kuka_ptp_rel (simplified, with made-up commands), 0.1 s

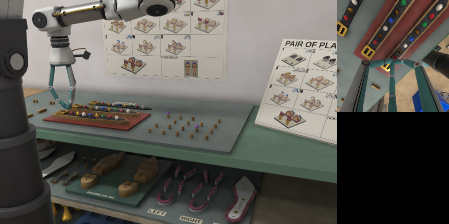R joints 65 5 -102 103 62 -83 -88, 394 157 61, 0 0 -100, -99 -16 0, 0, tips 0 -8 200, 2 6 200, -5 1 199. Torso joints 510. Base. Camera -457 -575 361, 88 37 -30, 38 -93 -3

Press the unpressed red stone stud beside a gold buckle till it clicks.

PTP_REL {A1 -0.13, A2 0.04, A3 -0.15, A4 -0.12, A5 -0.20, A6 0.14, A7 -0.05}
GRIP(0.0)
SET_base({forward 0.0, left -0.5, turn_left 0.00})
